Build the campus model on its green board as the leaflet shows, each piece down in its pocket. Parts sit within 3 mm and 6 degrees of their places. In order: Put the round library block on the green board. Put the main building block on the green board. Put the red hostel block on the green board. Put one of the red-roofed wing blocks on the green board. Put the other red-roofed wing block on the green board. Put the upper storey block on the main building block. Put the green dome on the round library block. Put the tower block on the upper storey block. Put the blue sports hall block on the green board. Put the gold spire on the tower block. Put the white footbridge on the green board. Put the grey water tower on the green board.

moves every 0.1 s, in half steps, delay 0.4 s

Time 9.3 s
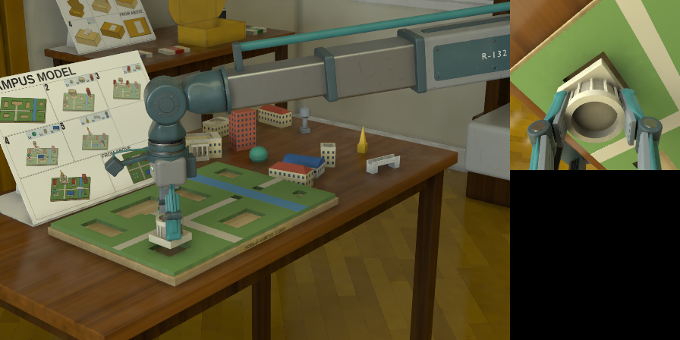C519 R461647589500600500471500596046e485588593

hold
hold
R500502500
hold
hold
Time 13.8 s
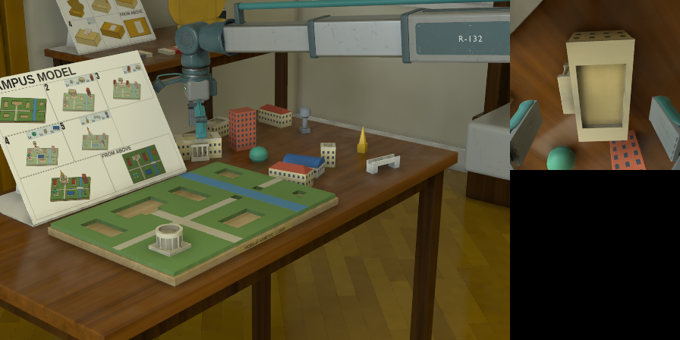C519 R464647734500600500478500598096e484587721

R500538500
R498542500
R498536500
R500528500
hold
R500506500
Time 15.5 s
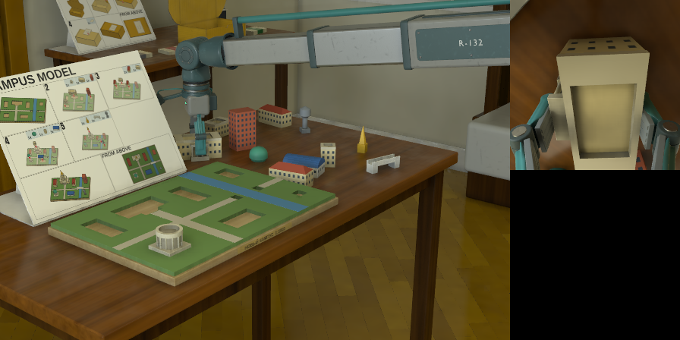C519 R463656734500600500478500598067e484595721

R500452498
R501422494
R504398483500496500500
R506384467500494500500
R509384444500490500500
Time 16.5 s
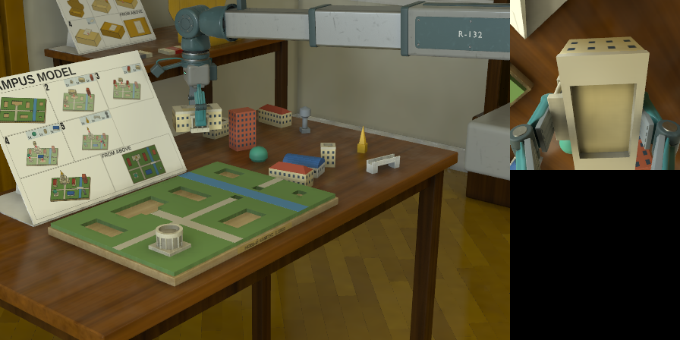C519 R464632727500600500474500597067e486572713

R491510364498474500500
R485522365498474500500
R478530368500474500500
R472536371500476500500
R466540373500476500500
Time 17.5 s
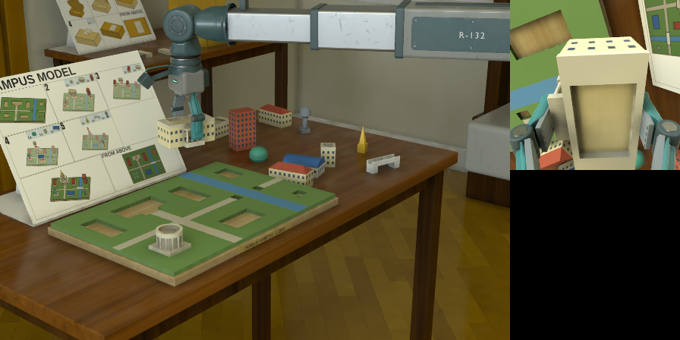C519 R461631673500600501442500582067e484574663

R437540398500478500500
R444540413498482500500
R459540437498488500500
R475538465
R490530483500496502500
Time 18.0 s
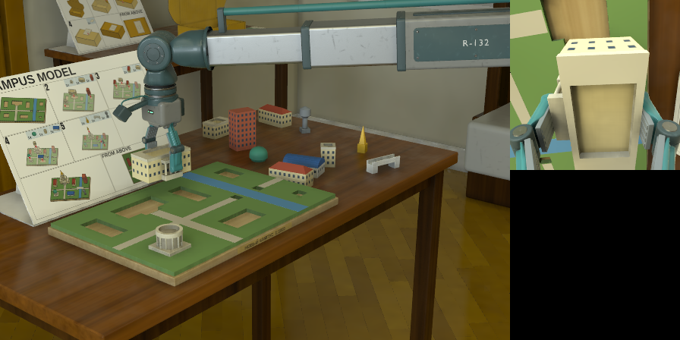C519 R449640647500600500428500570067e472582642

hold
hold
R500500500500500500500
hold
hold
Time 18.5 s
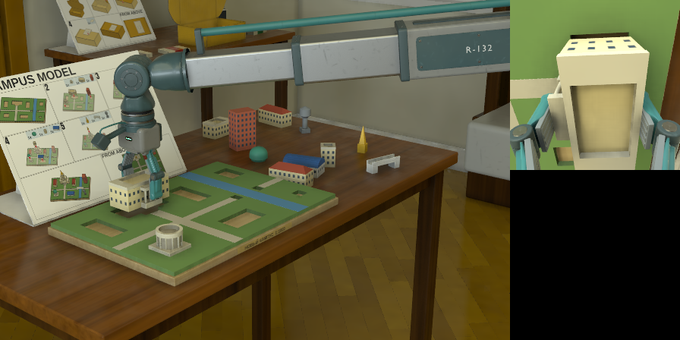C519 R442648637500600500423500564067e467588634

R500504502
R498510502
R498516502
R498518502
R500514500
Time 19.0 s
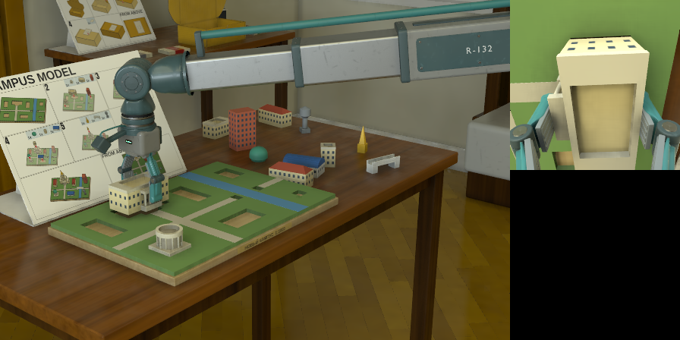C519 R442648637500600500423500564067e467588634

R500514500500500500515
hold
hold
hold
R500496500
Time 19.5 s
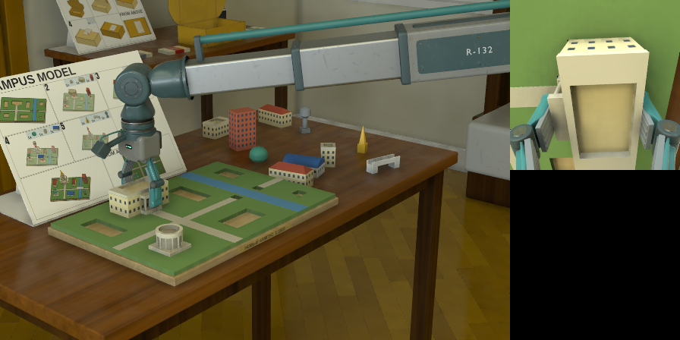C519 R442651637500600500423500564067e466591635

R500478500
R500458500
R500436502
R503428506500500500486
R512436527500502500500
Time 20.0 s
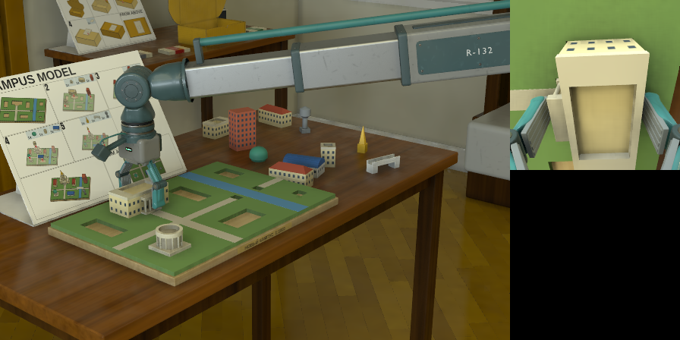C519 R442652637500600500423500564082e466591635

R523454551500504500500
R535470582500508500500
R545482605500510498500
R553488620500510500500
R554490626500510500500
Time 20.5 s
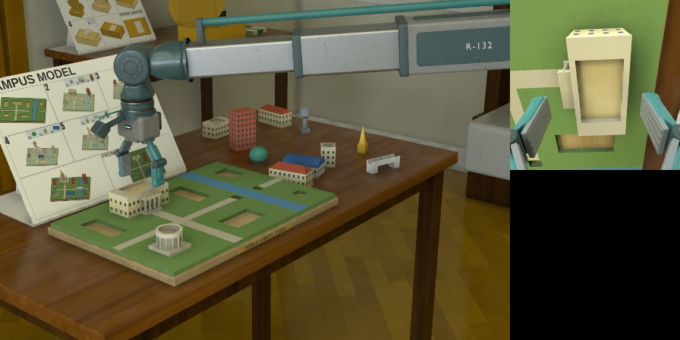C519 R443639639500600500424500565079e468579638

R556490626500510500500
R556490626500510500500
R556490626500510500500
R556490628502512500500
R556490628502512500500
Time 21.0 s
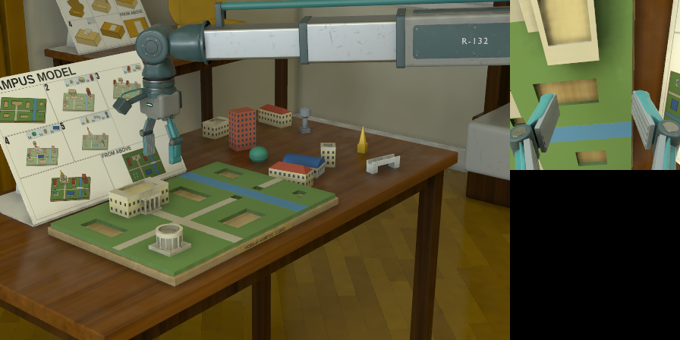C519 R453635663500600500428500570068e478577660

R556490626502512500500
R556490626500510500500
R556490626500510500500
R556490628500510500500
R556490628502512500500
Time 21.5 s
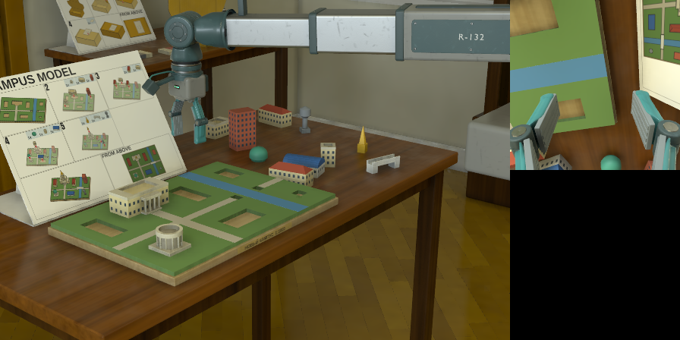C519 R464633690500600500435500576068e489575683

R556490628502512500500
R554490626502510500500
R554490626500510500500
R553492624500510500500
R550494612500510500500
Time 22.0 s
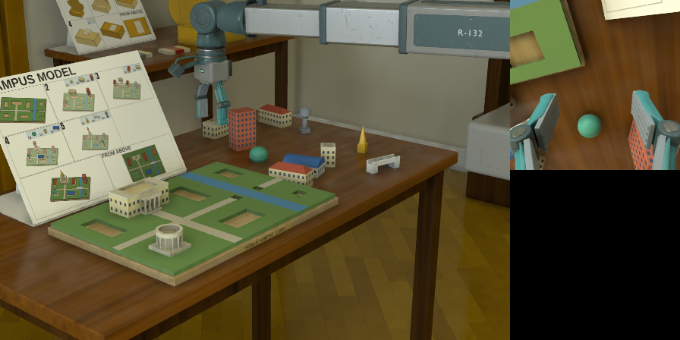C519 R476631718500600500441500581068e499573708

R544500597502508498500
R530512571502506498500
R520522546
R509520521500502500500
hold
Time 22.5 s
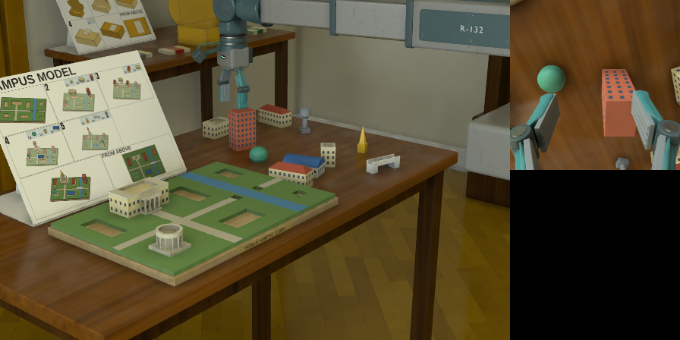C519 R487629744499600499447500585068e507571730

R500504502
hold
hold
R500516500
R500534500
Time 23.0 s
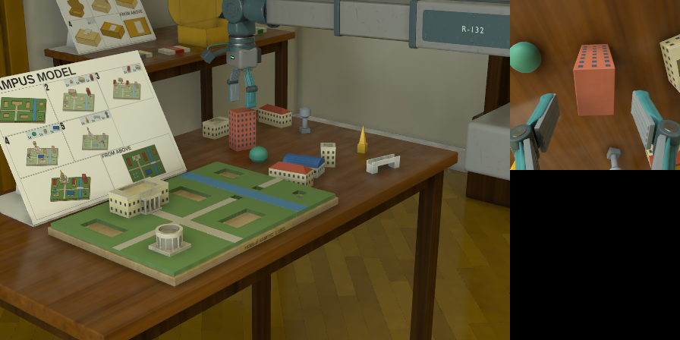C519 R490632752500600500449500586068e509574735

R500550500
R498556500
R500548500
R500536498
R500520500
hold
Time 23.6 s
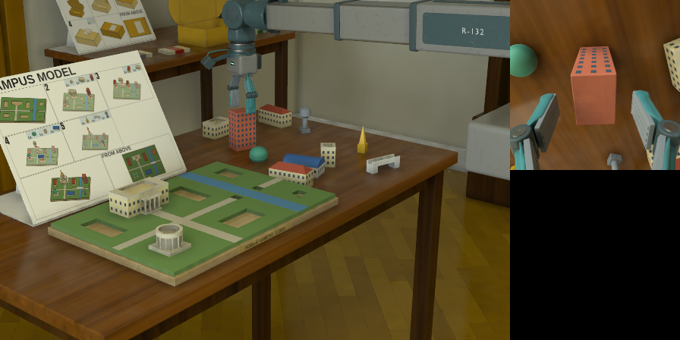C519 R490638752500600500449500586068e509580736

hold
R500500500500500500461
hold
hold
hold
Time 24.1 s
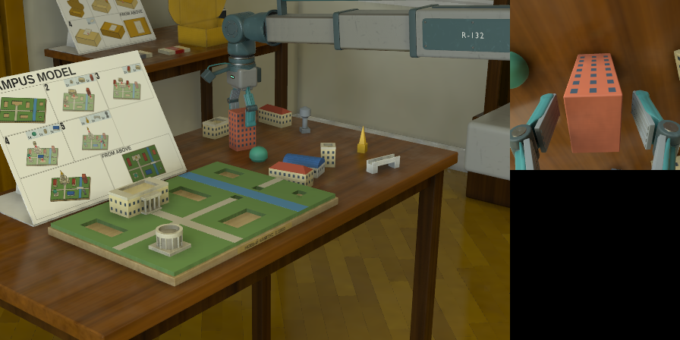C519 R490644752500600500449500586068e509585735

hold
hold
hold
hold
R500498500
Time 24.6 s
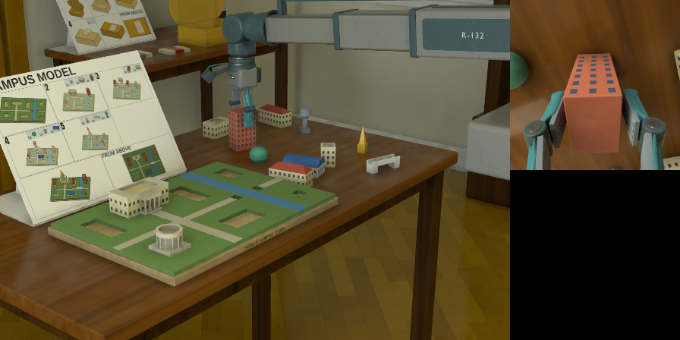C519 R490644752500600500449500586040e509585735

R500486500
R499470496500502500500
R498452482500510500500
R497442464500520500500
R494446442500532500500
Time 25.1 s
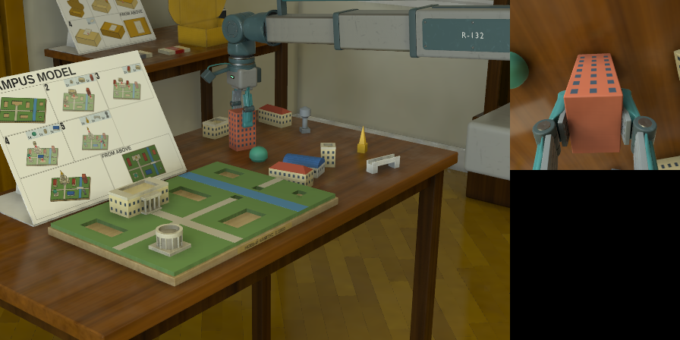C519 R490643752500600500449500586039e509584735

R492458426500540500500
R491474417500546500500
R490482413500548500500
R490490413500548500500
R490494413500548500500
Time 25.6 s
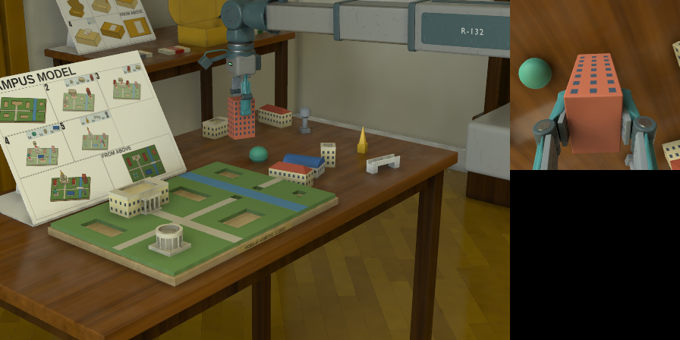C519 R489633743500600500464500593039e509575728

R490498413500548500500
R492500412500548500500
R490500411498548500500
R490500413498548500500
R490500413498548500500
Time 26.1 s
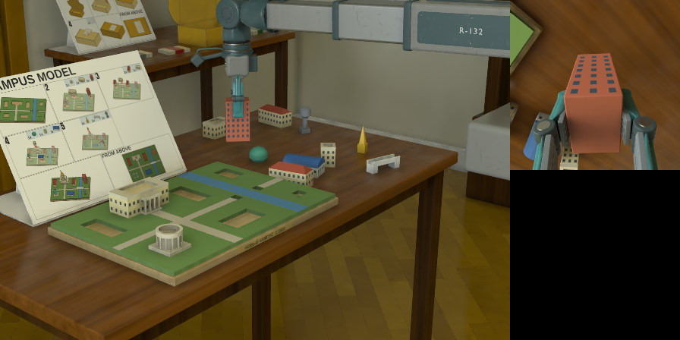C519 R487631724500600500499500600039e508573710

R490502413500548500500
R490502413500548500500
R490502413500548500500
R491506417500546500500
R492514424500542500500
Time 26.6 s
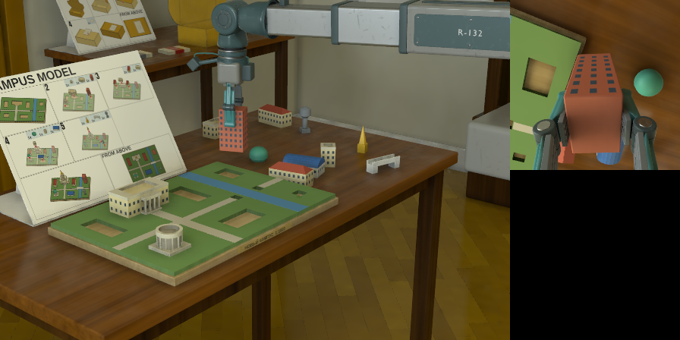C519 R485631705500600500534500594039e507573693

R495522446500528500500
R498528472498516500500
R499520490
R500512498
hold
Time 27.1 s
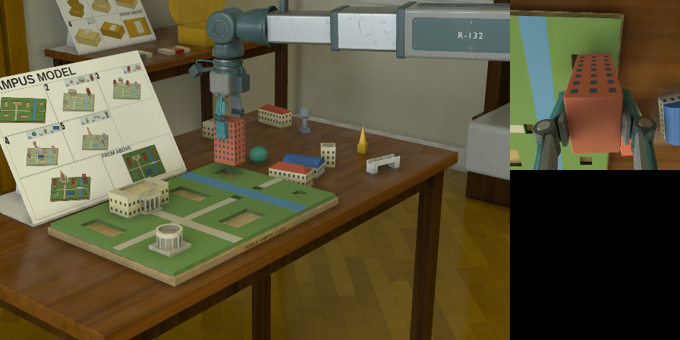C519 R484633689500600501562499578039e506575678

hold
hold
R500504500
R500510500502500502500
R500514500
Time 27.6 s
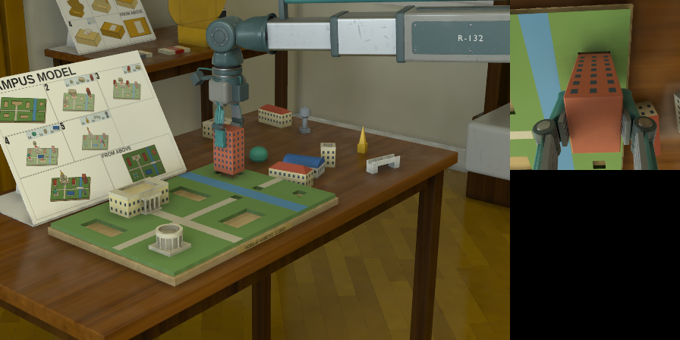C519 R484636687500600500564500577039e506578678

R500516498
R500514500
R500512500500500500515
hold
R500504500
hold
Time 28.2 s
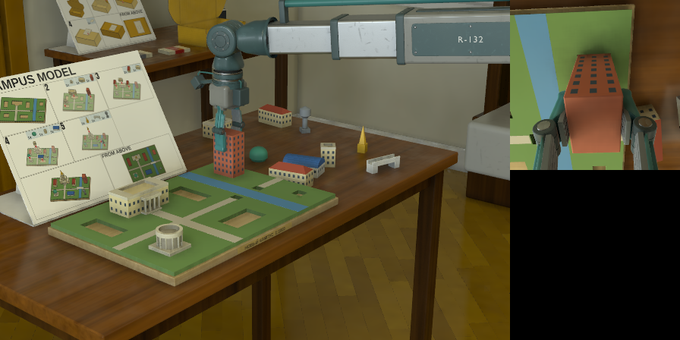C519 R484639687500600501564500577039e507580677

hold
R500500500
R500496500
R500478500
R500458500
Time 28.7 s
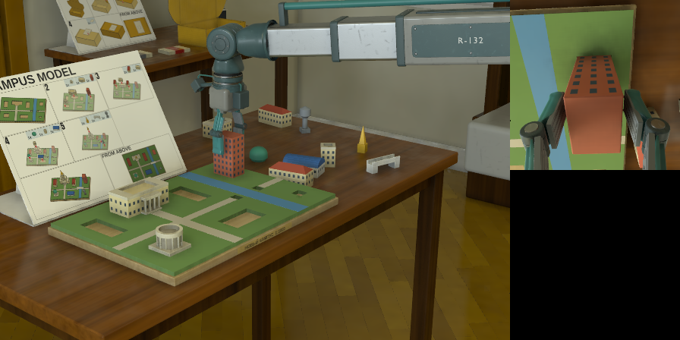C519 R484640687500600500564500577054e507581677

R500436500
R503426504
R507438521
R512458545500500500514
R519484576500502500500
R524502602
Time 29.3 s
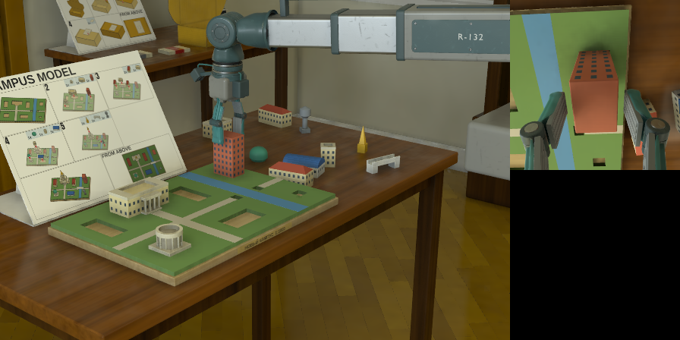C519 R484631687499600500564500577054e507573677

R528512619500504500500
R532516629
R532516633500504500500
R535518635
R535518635500504498500
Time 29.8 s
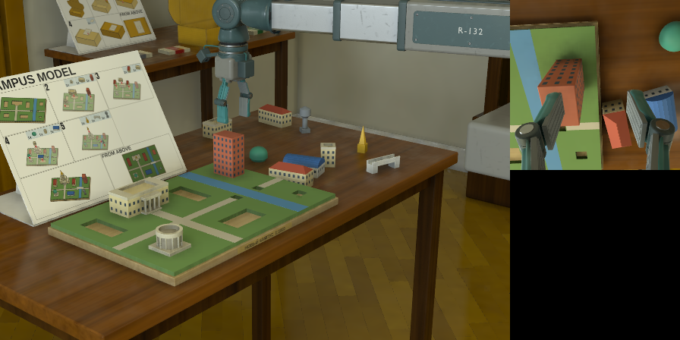C519 R488627704499600500565500576069e510569692

R535518635
R534518633502504500500
R532518633502504500500
R534518633502504500500
R533518635500504500500
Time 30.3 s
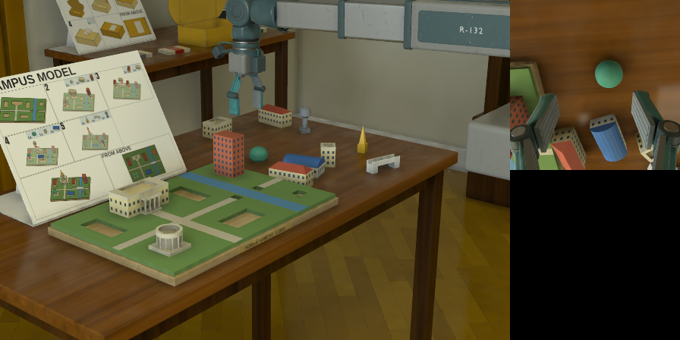C519 R494630732500600499567500574068e514573718

R535518635500504500500
R532516633500504500500
R534516633502504500500
R534518633502504500500
R534518633502504500500
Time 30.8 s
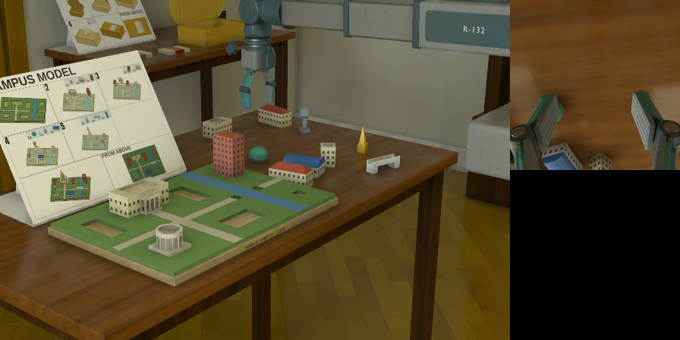C519 R501634761500600500569501572068e519576744

R532518631500504500500
R529520621
R527522605
R519528576502502500500
R512530547
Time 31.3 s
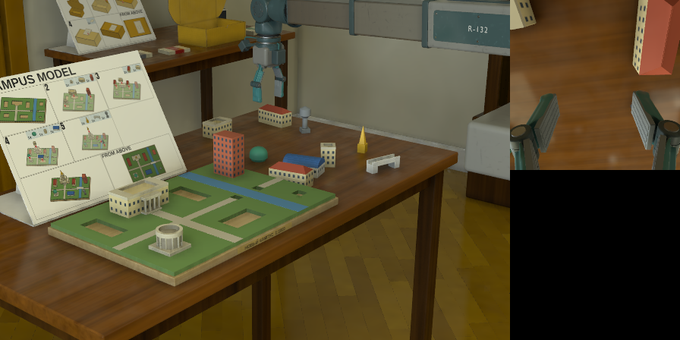C519 R508638790500600500571500570068e524579770

R505524522
hold
hold
hold
hold
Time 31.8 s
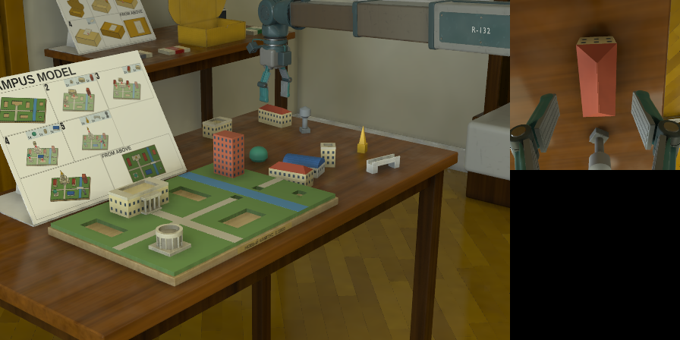C519 R512644806500600500572500569068e526585785

R500516500
R500532500
R500548500
R500552500
R500544500
R500532500
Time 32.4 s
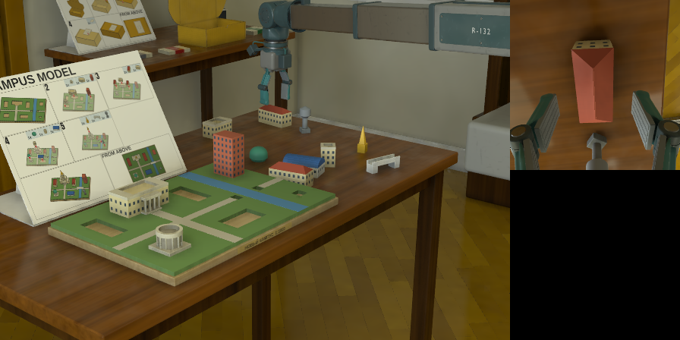C519 R512646806500600500572500569068e526587785

R500520500
hold
hold
R500500498500500500461
hold
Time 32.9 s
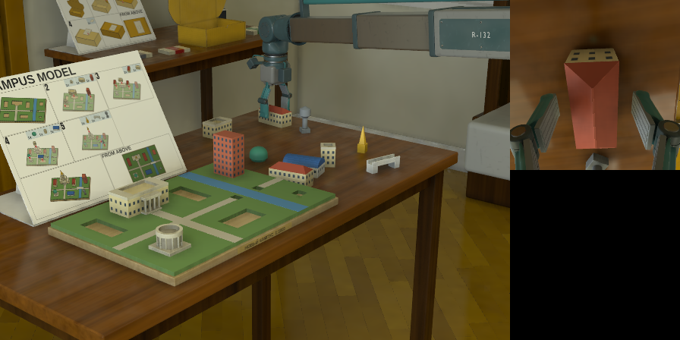C519 R512655806500600500572500569068e526595785

hold
hold
hold
hold
hold
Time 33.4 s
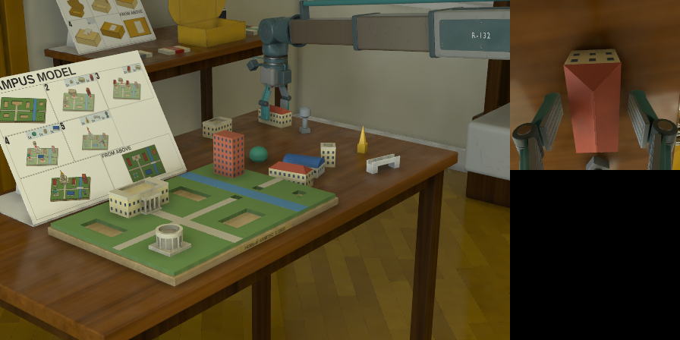C519 R512655806500600500572500569051e526595785

hold
R500498500
R500486500
R500470498
R496448488
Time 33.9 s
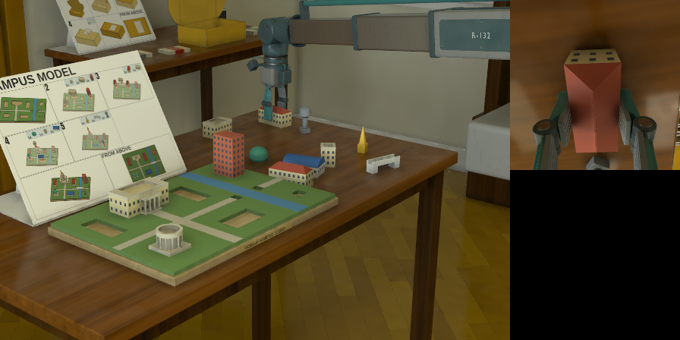C519 R512655806500600500572500569039e526595785

R490432471
R480424444500498500500
R472426417
R465438396
R462450384500498500500
R461460378
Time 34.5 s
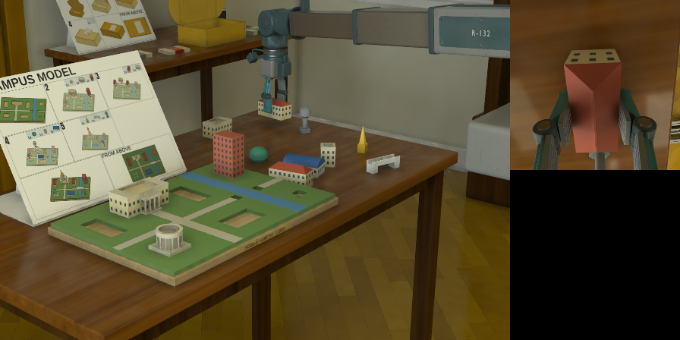C519 R511646803500600500572500569039e525585781

R459468376498496500500
R459472376
R459476376
R459478374500498500500
R459478374
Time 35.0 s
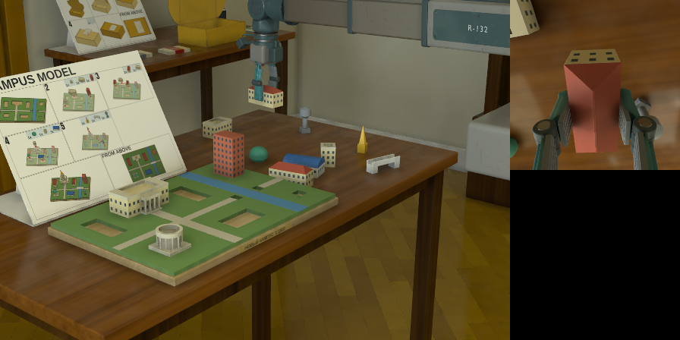C519 R503634780500600501571500570039e519576758

R459478374500496500500
R459478374
R459480374
R459480374498498500500
R459480374498498500500
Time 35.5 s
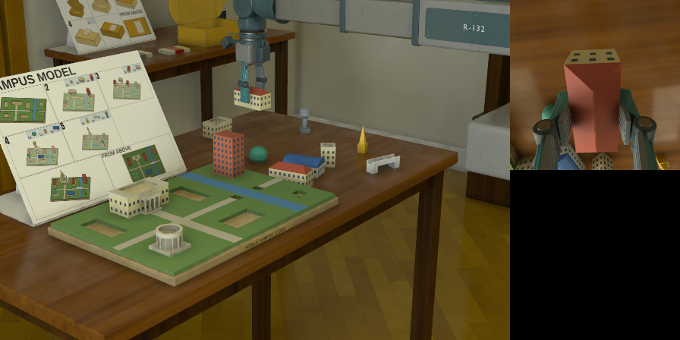C519 R495629753500600501570500572039e513571733

R459480374498496500500
R459484374
R459486374
R459490374500498500500
R458492372
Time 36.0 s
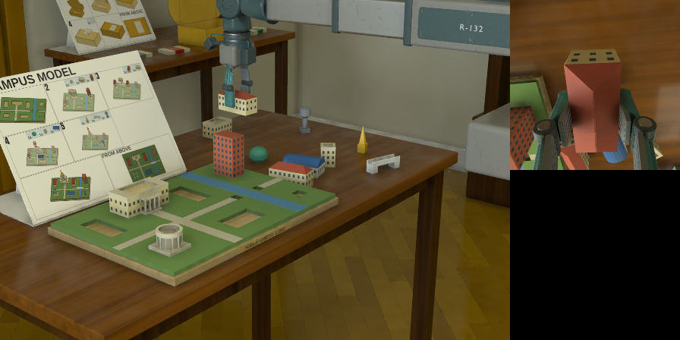C519 R486625726500600500568500573039e506567709

R458496372500496500500
R458502372
R459510374498496500500
R459518374
R459530378
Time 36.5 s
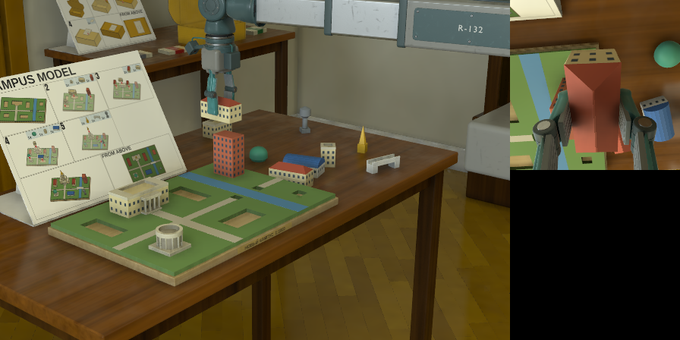C519 R477622698500600501567499574039e499566685

R462544382500498500500
R466564398
R472578413498498500500
R480586440
R489582463
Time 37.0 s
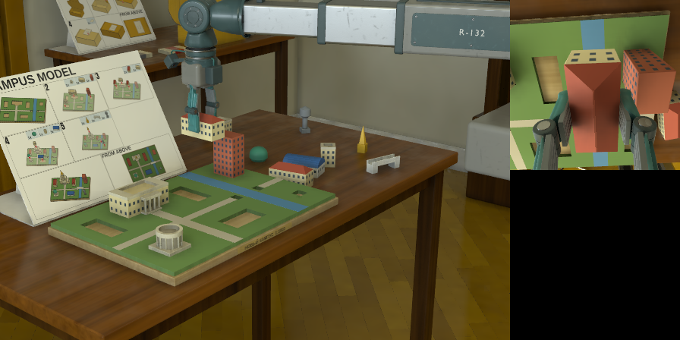C519 R469626671500600500565500576039e492570662

R496566482
R499548492
R500526498
hold
R500502500
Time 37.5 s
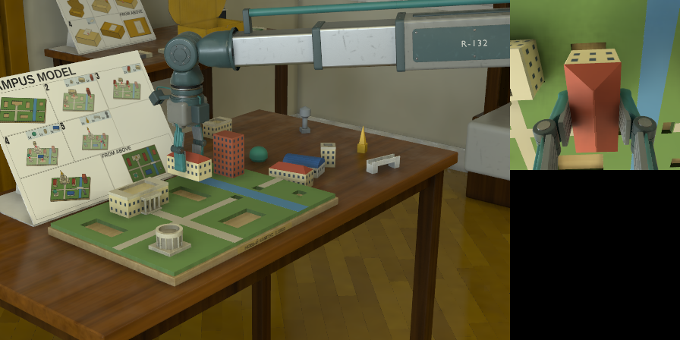C519 R464643656500600500564500576039e488584651

hold
hold
R500506500502498502500
R500512500
R500518500502498502500
R502518500
